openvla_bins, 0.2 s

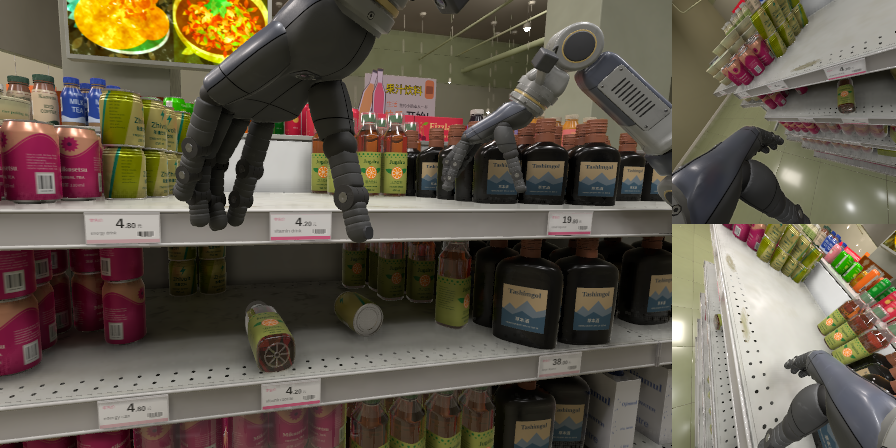R 249 -67 648, -2 99 12, -85 -8 52, 96, tips 15 -12 123, 21 106 124, 4 106 125, -13 107 122, -28 104 102. L -36 -5 275, -2 99 12, 85 8 -52, 96, tips 15 12 123, 21 -106 124, 4 -106 125, -13 -107 122, -28 -104 102. Camera 299, 2 -99 -13

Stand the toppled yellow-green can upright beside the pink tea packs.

128 128 128 128 128 128 255 128 129 128 128 127 128 128 127 128 128 127 128 128 128 128 128 128 128 128 128 128 255 128 128 128 128 128 128 128 128 128 128 128 128 128 128 128
